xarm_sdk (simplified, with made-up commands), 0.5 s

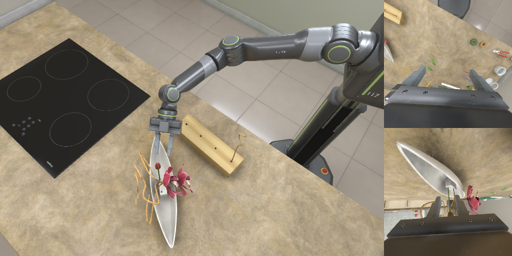R 512 -688 111, 76 17 -63, -19 98 3, 34. L 623 -47 481, 0 0 -100, 0 100 0, 110. Camera 895 -477 979, -50 -14 -85, -34 94 4
right.set_servo_cartesian([512.0, -688.1, 110.6, 177.5, 51.2, -170.7])
right.set_gripper_position(264)
left.set_servo_cartesian([622.7, -47.3, 480.7, 179.8, -0.3, 180.0])
left.set_gripper_position(850)

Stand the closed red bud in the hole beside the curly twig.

right.set_servo_cartesian([515.5, -685.5, 106.8, 177.7, 51.7, -171.5])
right.set_gripper_position(113)
left.set_servo_cartesian([622.3, -47.3, 481.0, 179.8, -0.3, 180.0])
